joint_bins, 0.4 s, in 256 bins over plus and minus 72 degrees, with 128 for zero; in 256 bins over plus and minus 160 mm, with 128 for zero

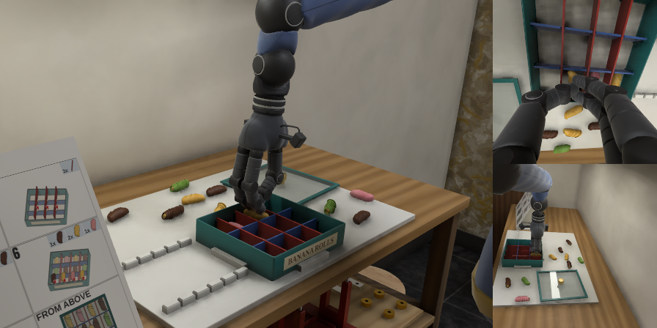R joints 94 34 -107 112 -69 -1 76, 676 -88 67, -1 10 -99, -3 99 10, 0, tips 0 -4 173, 15 4 176, -15 4 176. Torso joints 659. Base. Camera -30 718 533, 63 -69 -34, -72 -69 5

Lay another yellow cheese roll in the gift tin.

127 128 127 127 130 126 128 0 128 128 128 128 128 128 128 128 128 130 128 128 128
